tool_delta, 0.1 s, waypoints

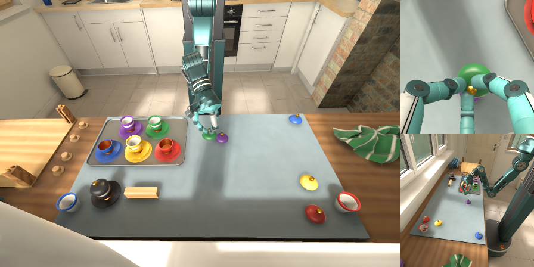R 19 501 457, 11 97 -22, -40 25 88, 10, tips 0 -11 149, 13 7 151, -13 7 151. Base. Camera 628, -3 75 66, 100 4 0

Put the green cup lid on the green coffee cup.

R543535484500505514490t500500500i492495496m508496496 B500500500
